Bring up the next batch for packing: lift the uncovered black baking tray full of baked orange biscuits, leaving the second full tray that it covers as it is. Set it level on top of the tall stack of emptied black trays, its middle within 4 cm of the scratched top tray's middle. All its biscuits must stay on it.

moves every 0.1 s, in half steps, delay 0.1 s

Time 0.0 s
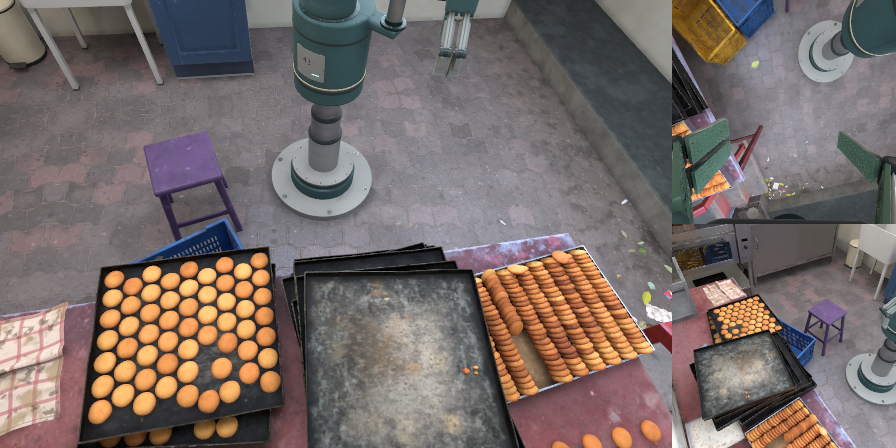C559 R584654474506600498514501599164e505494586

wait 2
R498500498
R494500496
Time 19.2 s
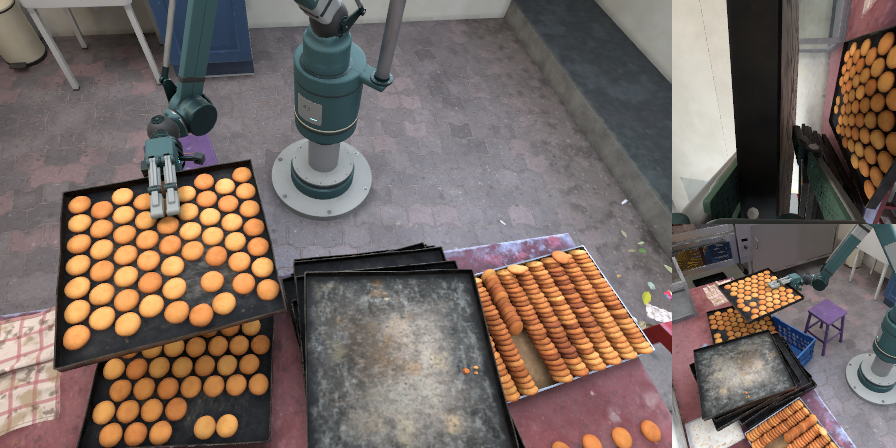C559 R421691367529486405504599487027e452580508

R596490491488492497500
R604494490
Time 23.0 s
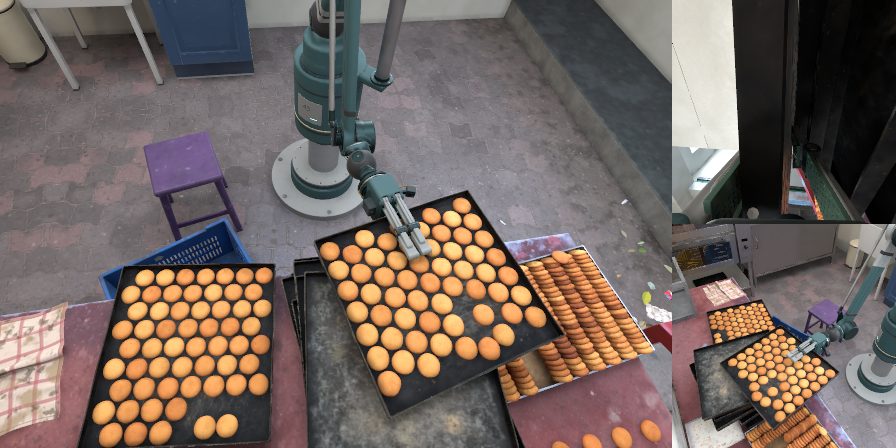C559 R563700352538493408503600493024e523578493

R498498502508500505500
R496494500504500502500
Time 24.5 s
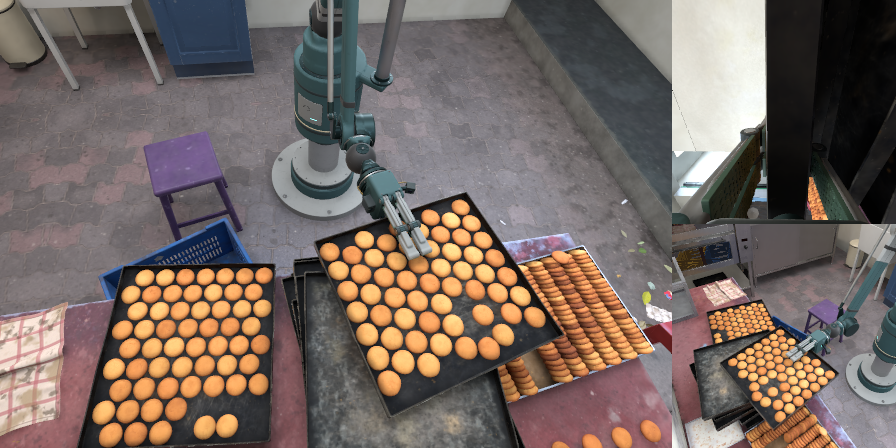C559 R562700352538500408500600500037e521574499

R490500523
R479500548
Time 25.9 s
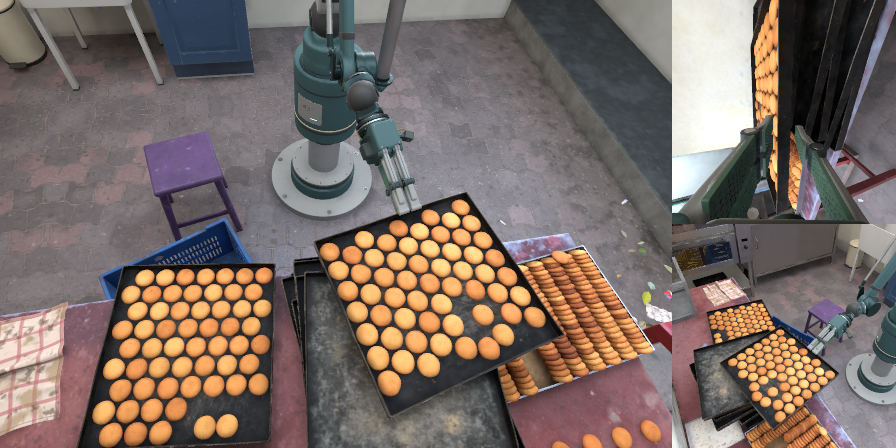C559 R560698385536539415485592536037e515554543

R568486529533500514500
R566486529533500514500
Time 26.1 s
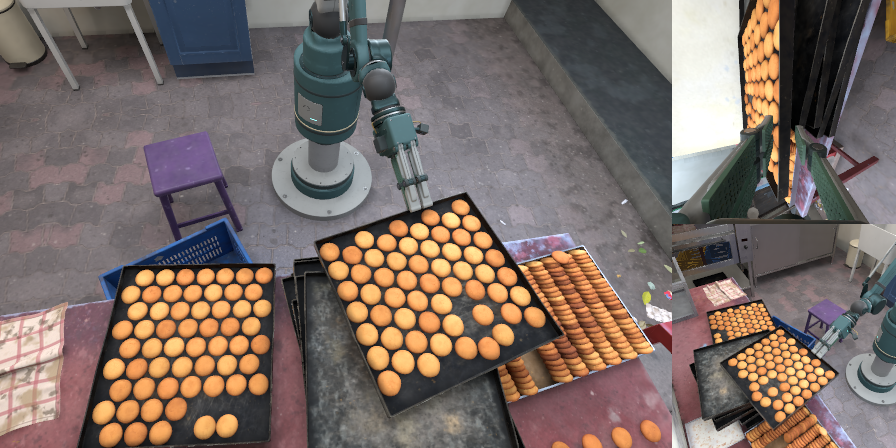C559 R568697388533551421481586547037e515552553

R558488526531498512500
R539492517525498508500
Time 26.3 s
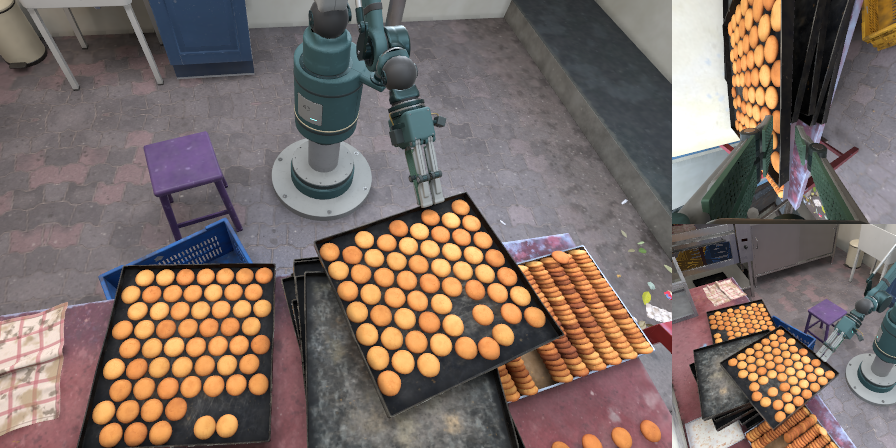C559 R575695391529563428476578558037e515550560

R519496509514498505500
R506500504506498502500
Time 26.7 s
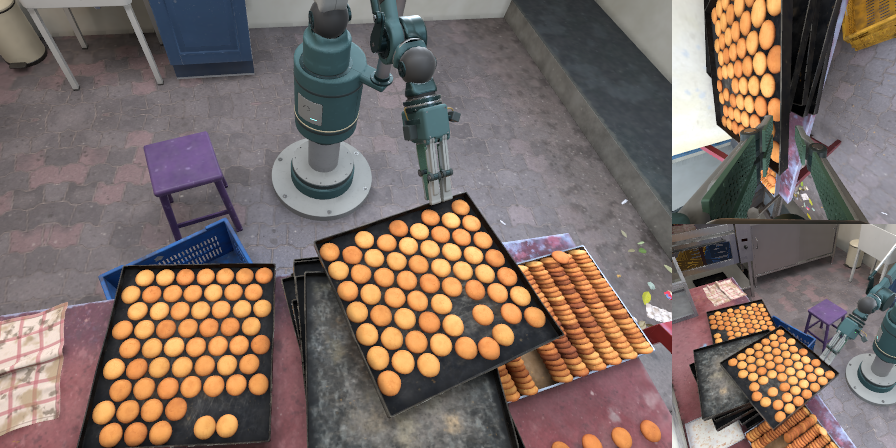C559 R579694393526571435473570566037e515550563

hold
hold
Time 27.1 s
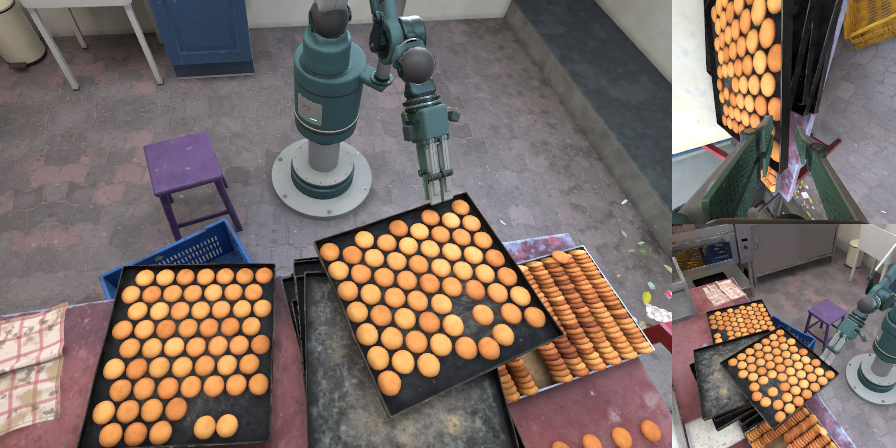C559 R579694393527571435473571565037e515550563

R503508490
R504506494
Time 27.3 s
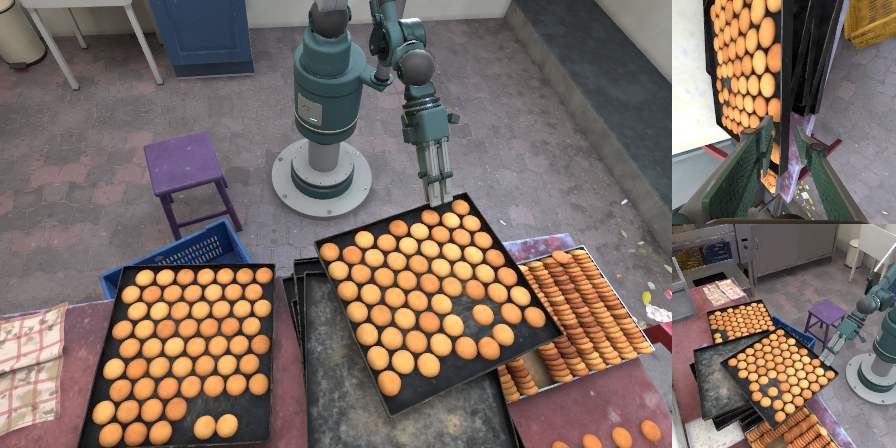C559 R579696392527571435473571565037e516550561

R504504496
R502502498
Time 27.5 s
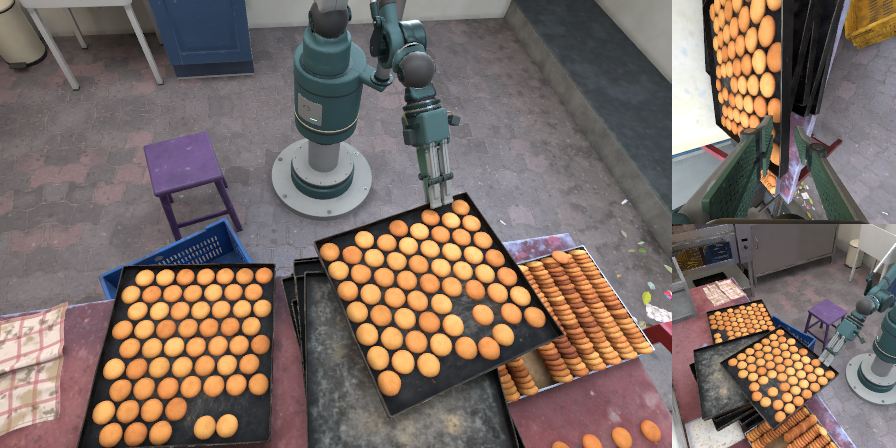C559 R579696392527571435473571565037e516550560

hold
R500500500500500500471
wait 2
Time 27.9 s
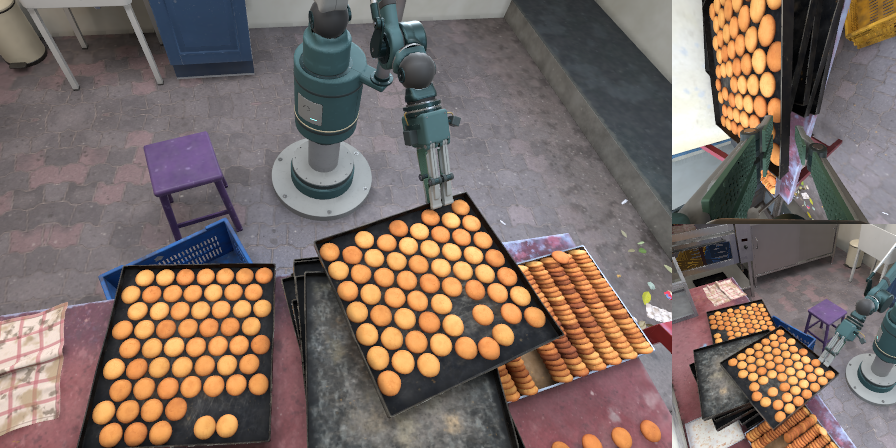C559 R579696391527571435473571565037e516551559

hold
hold
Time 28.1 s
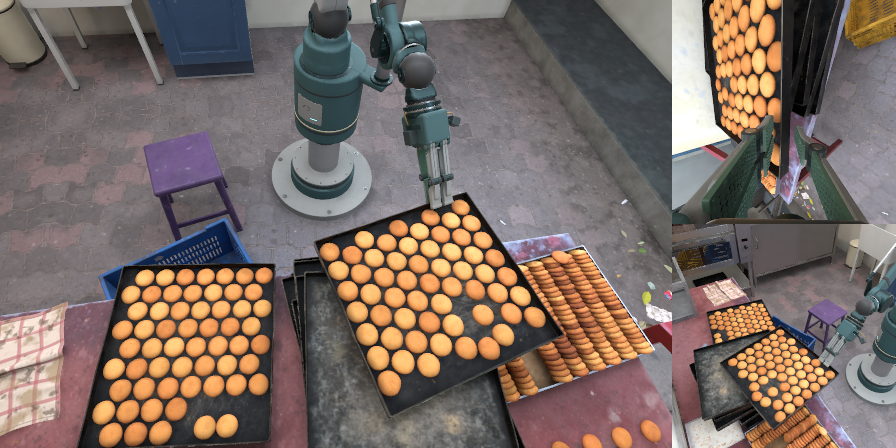C559 R580696391527571435473571565029e516551559

hold
hold
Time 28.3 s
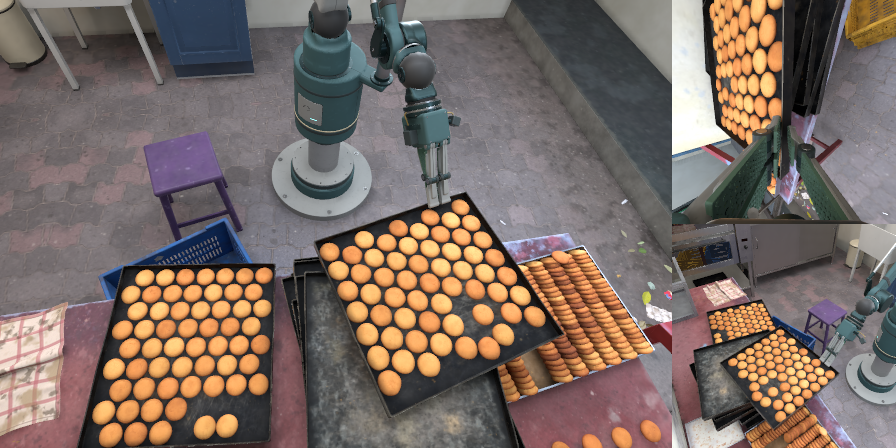C559 R580696391527571435473571565012e516551559

hold
R500502500500500500496
R498502498
R496500494
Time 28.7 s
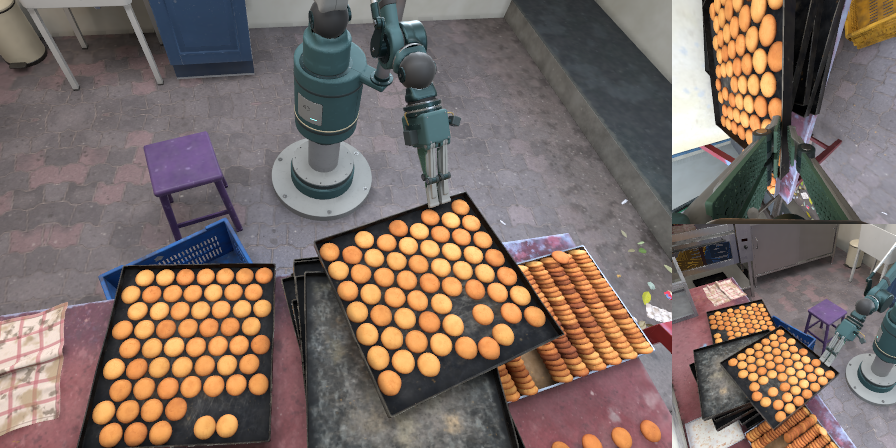C559 R580696391527571435472570565011e516551559

R491502485
R486502471
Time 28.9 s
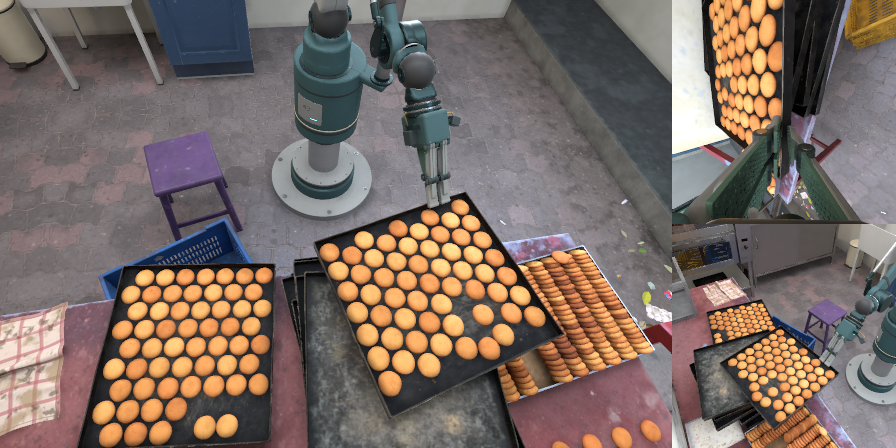C559 R579696391527571436472570566011e516551559

R479502455
R472502442
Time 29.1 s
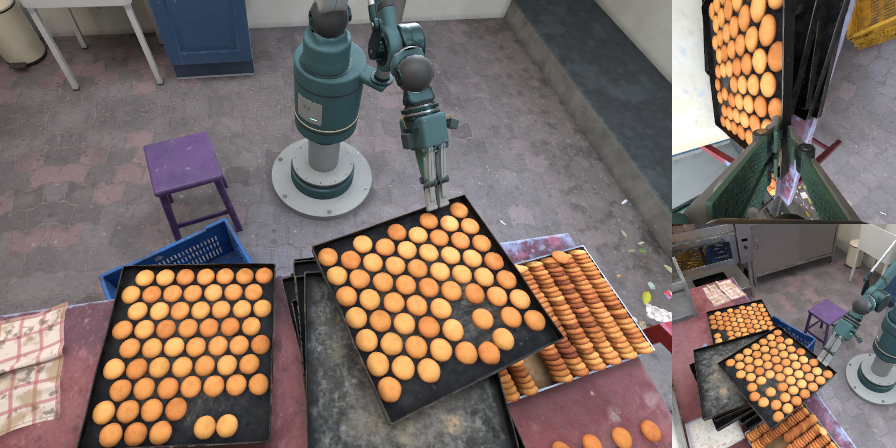C559 R578696387528571436472570565011e516551558

R469502434
R467502432
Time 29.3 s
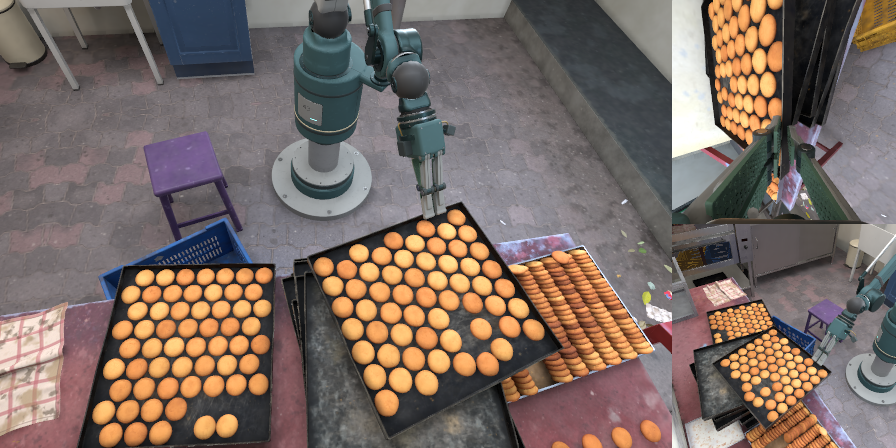C559 R575696381528571436471570565011e517552553

R465502432
R465502432
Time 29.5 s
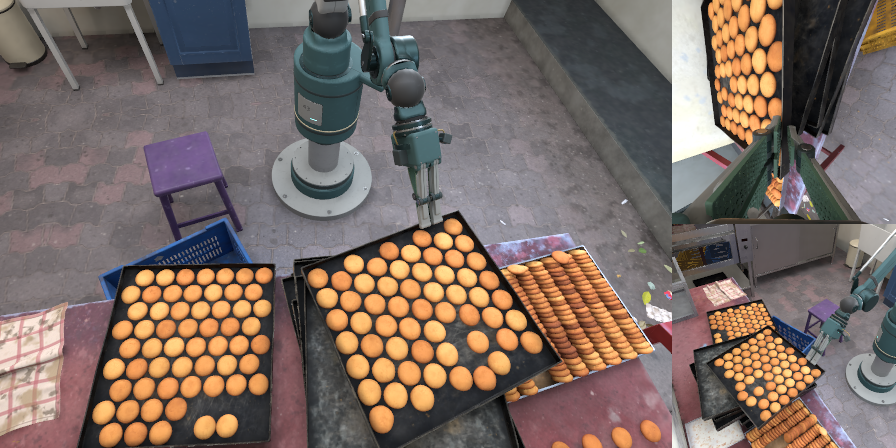C559 R571696374529572436471570565011e517553548

R465502432
R465502432
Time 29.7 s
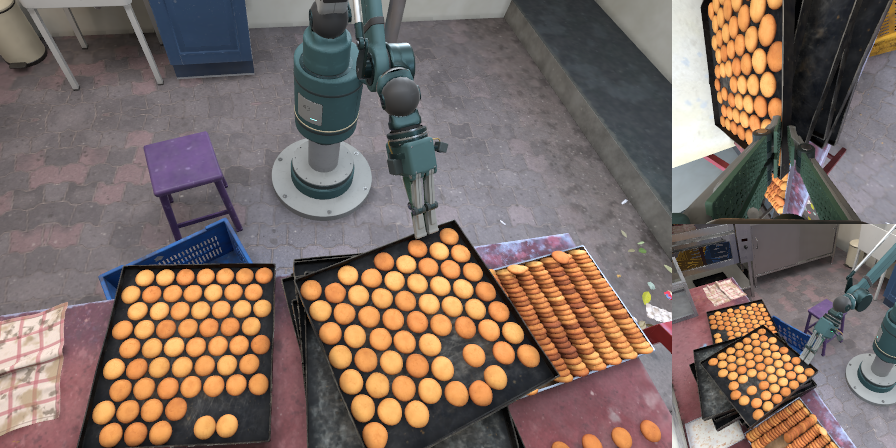C559 R568696367529572436471570566011e517554543

R467502434
R470502440
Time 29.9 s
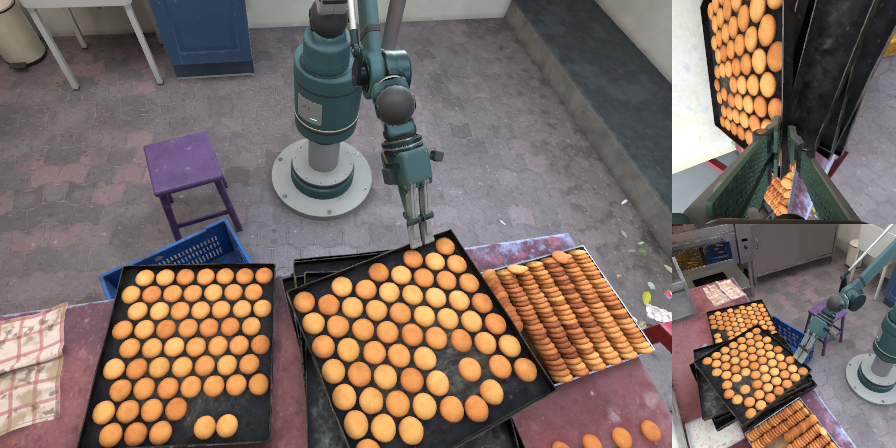C559 R564696360528572436471570566011e517555538

R474502448
R481504459
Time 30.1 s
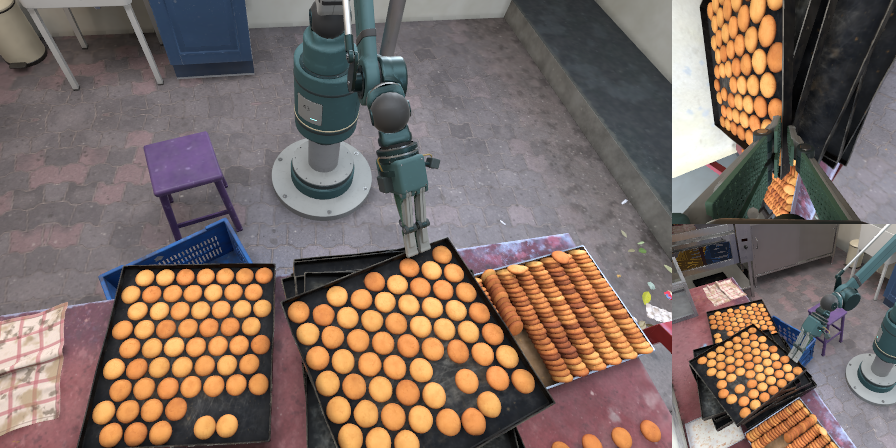C559 R561696355529572437471569566010e517556534

R486504475
R493504486
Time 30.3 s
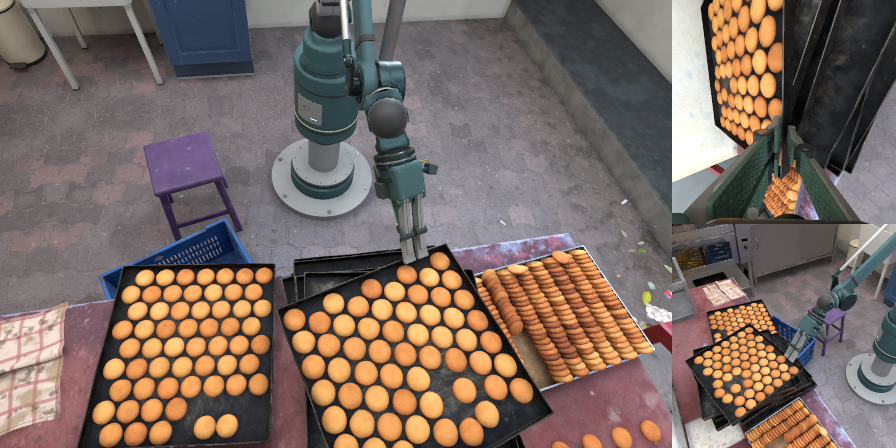C559 R560696351528572436471570566010e517557531

hold
hold
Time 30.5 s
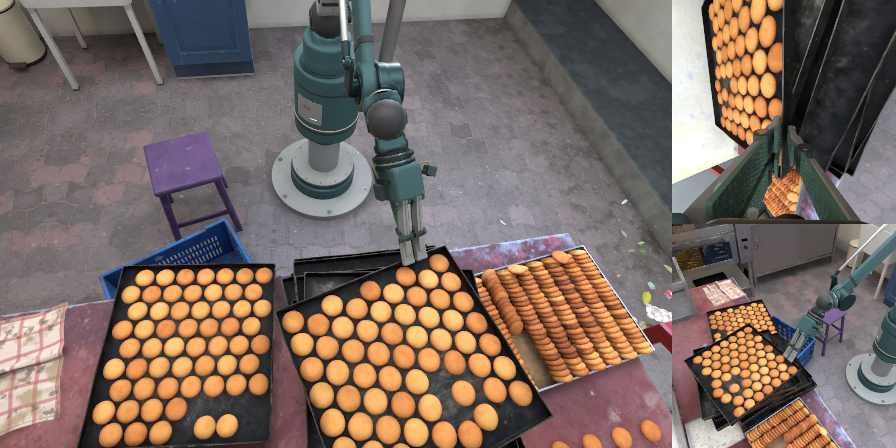C559 R559696350528571436471570565010e517558530

R500500500500500500500
hold
hold
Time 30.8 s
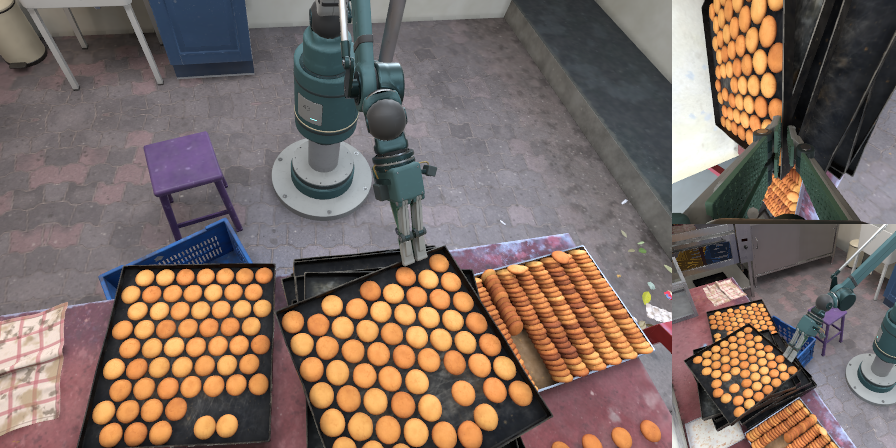C559 R559696350529572436471570565010e517558530

hold
R500502500498502500520
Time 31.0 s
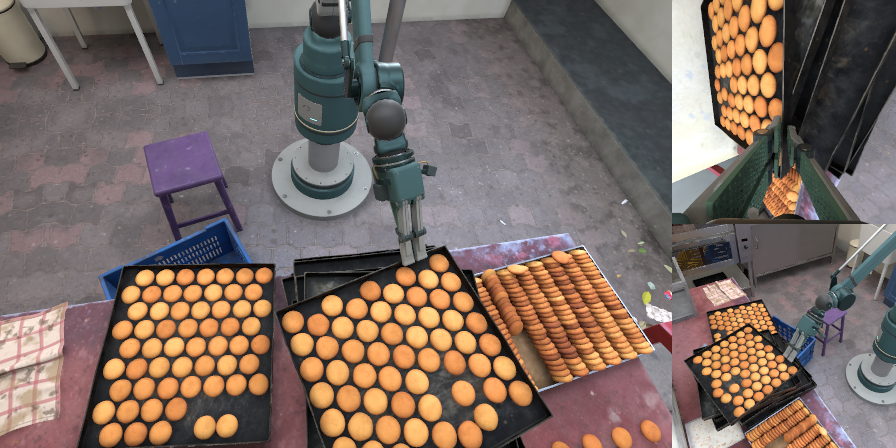C559 R559696350529572437471570566010e517558530

hold
hold
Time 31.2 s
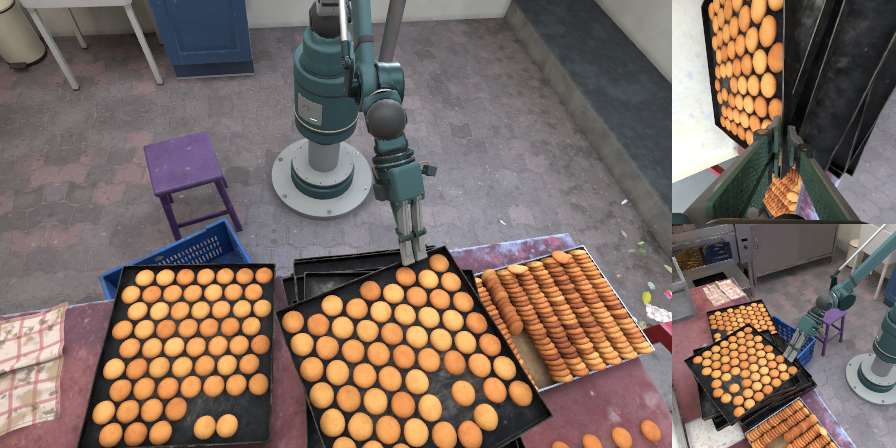C559 R559696350528572436471570565010e517558530

hold
hold
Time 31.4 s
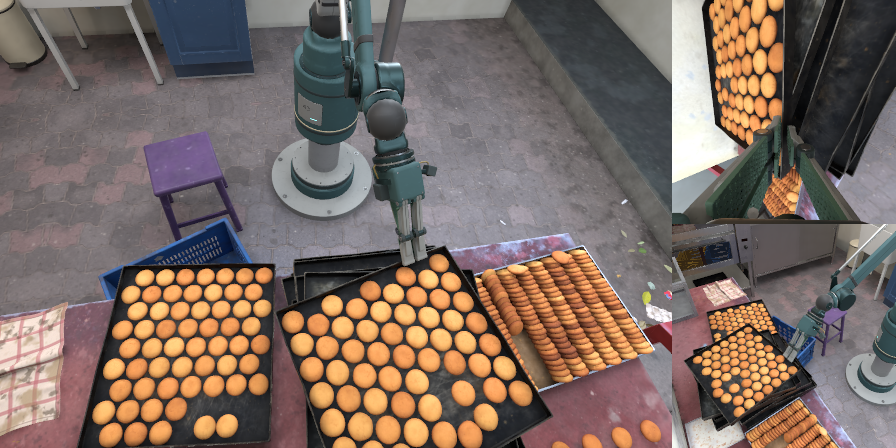C559 R559696350528571436471570565010e517558530

hold
R500498500500500500540
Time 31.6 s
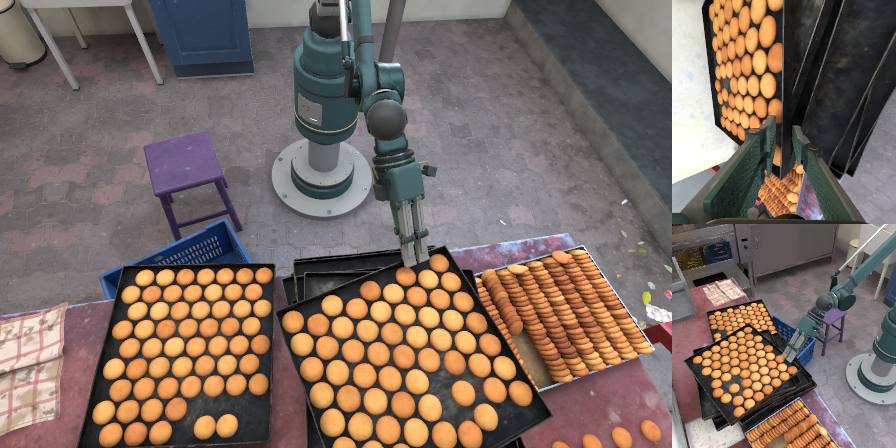C559 R559696350528571436471570565030e517558530

R498496502500502500540
R494494504498504498540
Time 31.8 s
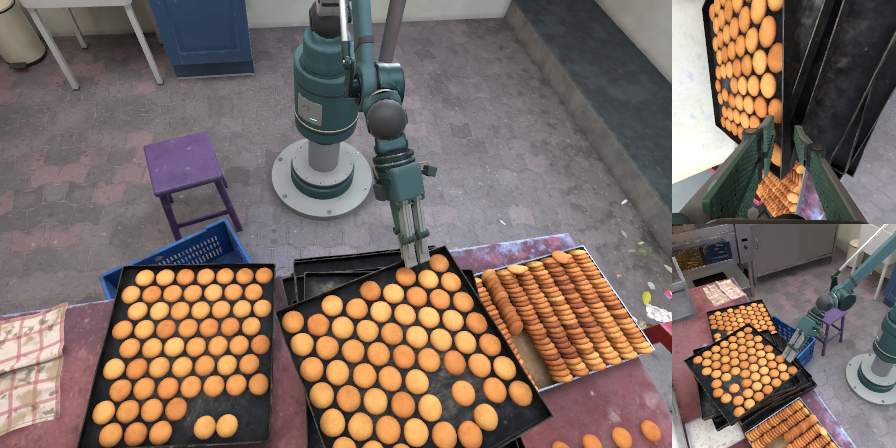C559 R559696350528571436471570565043e517558530

R489480519498504500540
R483460537500502500540
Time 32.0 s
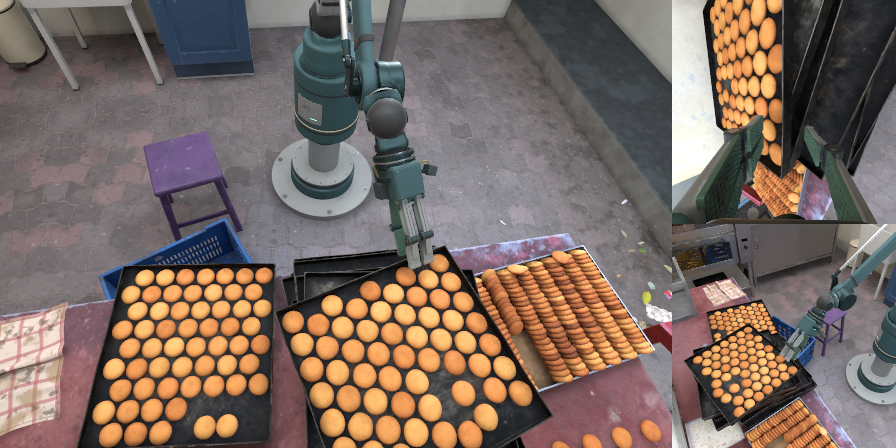C559 R559695351528571435473571565070e517557531

R478440556500500500540
R475432564500500500540
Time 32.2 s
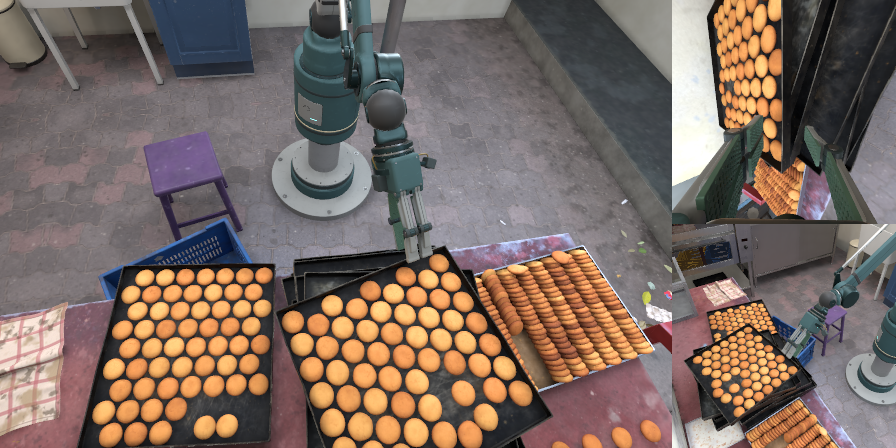C559 R557691355527571435473571566073e516555537

R473428568500500500540
R471428566500500500540
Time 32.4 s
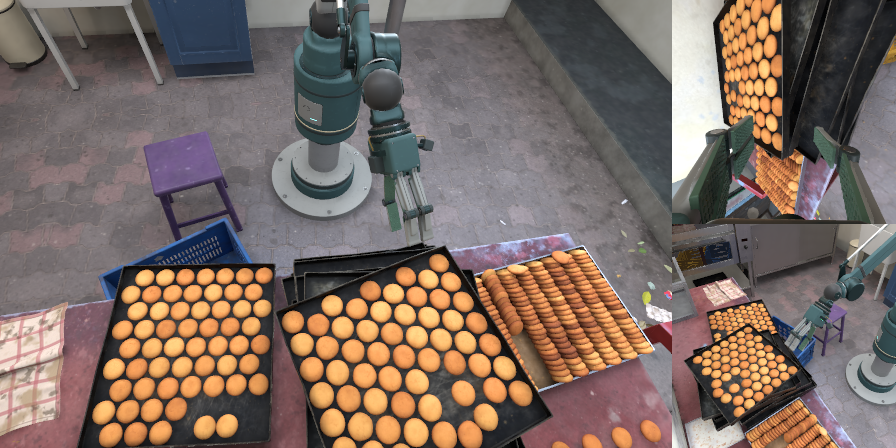C559 R554683362527571435473570566109e514552548

R472434560498500500540
R478444550498500498538
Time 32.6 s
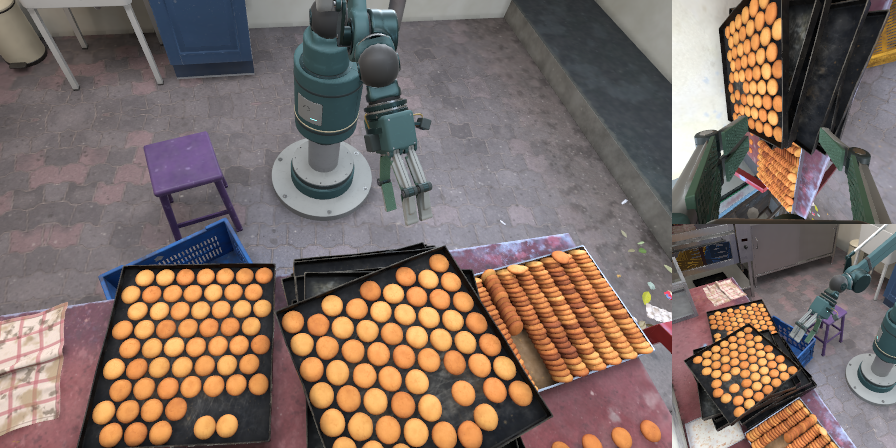C559 R551675369527571435473570566126e512550559

R486462533
R493482517
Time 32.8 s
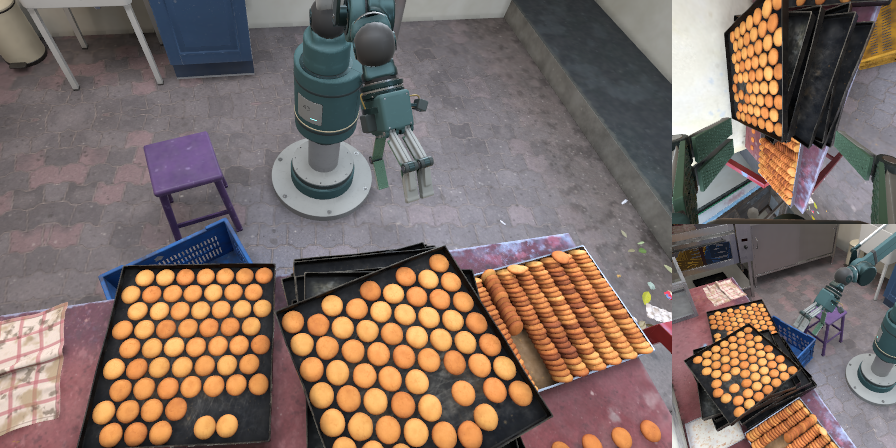C559 R549669375527571435473571566164e510549569

R498494504
hold
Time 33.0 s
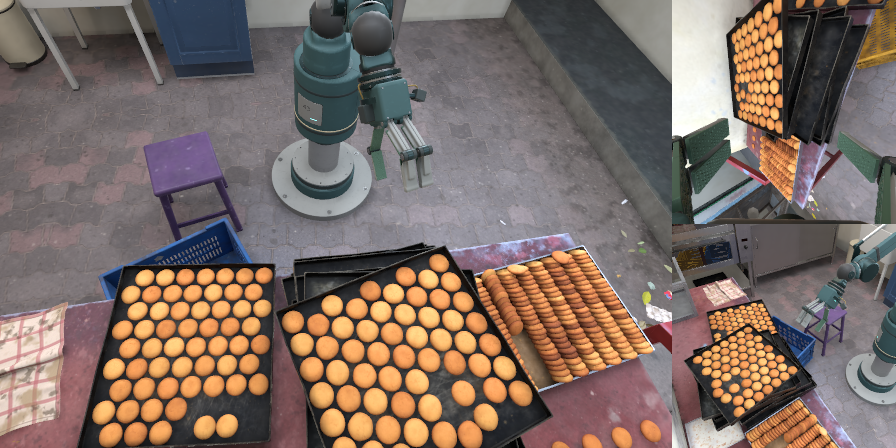C559 R548667378527571435473571566164e510549572

hold
hold
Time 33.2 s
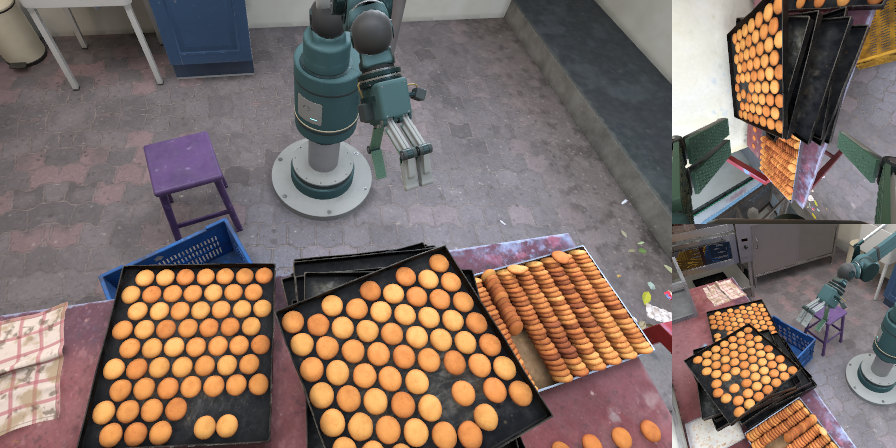C559 R548666378527571435473571565164e510549572

hold
hold
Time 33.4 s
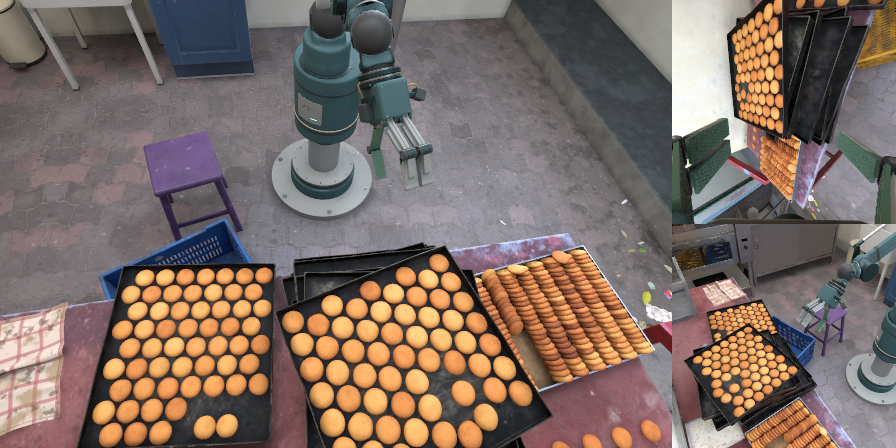C559 R548666378527571435473571565164e510549572

hold
hold
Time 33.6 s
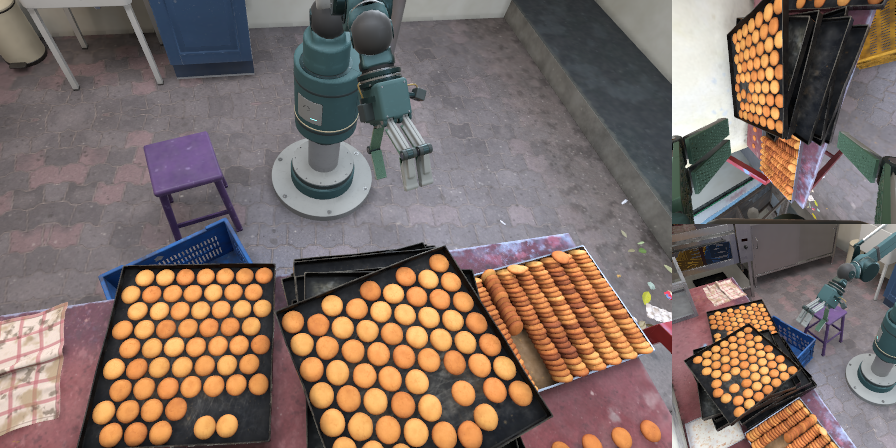C559 R548666378527571435473571565164e510549572

hold
hold
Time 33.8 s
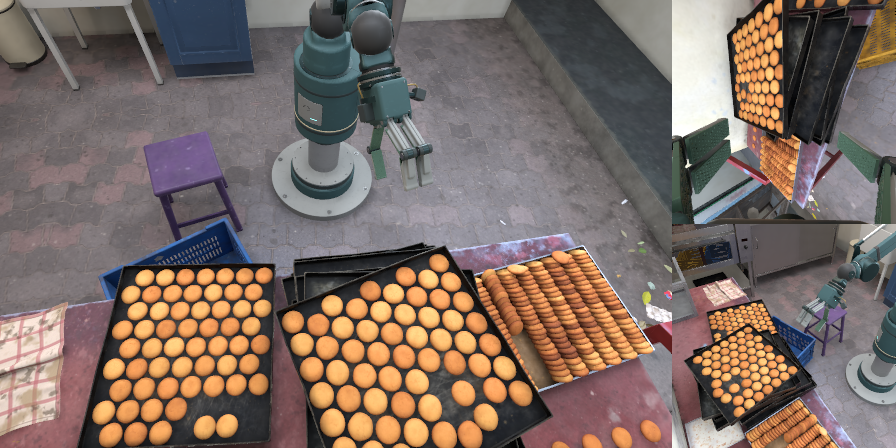C559 R548666378527571435473571565164e510549572

done
